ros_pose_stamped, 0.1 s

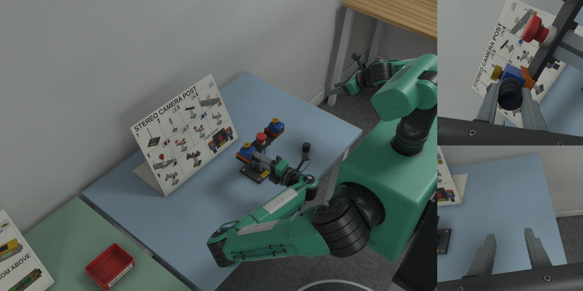R 477 -451 258, 74 7 -67, 8 -100 -1, 40. L 521 -37 174, 100 1 0, 0 -26 -96, 29. Base. Camera -154 943 1444, 46 -53 -71, -75 -66 0
right_pose: {position: {x: 0.4769, y: -0.4514, z: 0.2576}, orientation: {x: -0.912, y: -0.037, z: -0.408, w: 0.020}}
right_gripper: {position: 0.0400}
left_pose: {position: {x: 0.5208, y: -0.0365, z: 0.1737}, orientation: {x: -0.564, y: 0.427, z: -0.560, w: 0.431}}
left_gripper: {position: 0.0292}
base: {forward: 0.0000, left: 0.0000, turn_left: 0.000}

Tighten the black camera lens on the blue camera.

right_pose: {position: {x: 0.4770, y: -0.4516, z: 0.2576}, orientation: {x: -0.912, y: -0.037, z: -0.408, w: 0.020}}
left_pose: {position: {x: 0.5196, y: -0.0366, z: 0.1728}, orientation: {x: -0.566, y: 0.427, z: -0.560, w: 0.428}}
left_gripper: {position: 0.0402}
